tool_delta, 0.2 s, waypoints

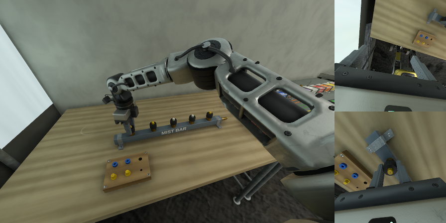R -163 346 366, 0 100 0, 10 0 100, 30. L -398 44 128, 0 100 0, 94 0 35, 110. Base. Head -20 34. Camera 417, 0 57 82, 100 0 0

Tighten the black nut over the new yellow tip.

R500500500500500503490 L500500500 B500500500
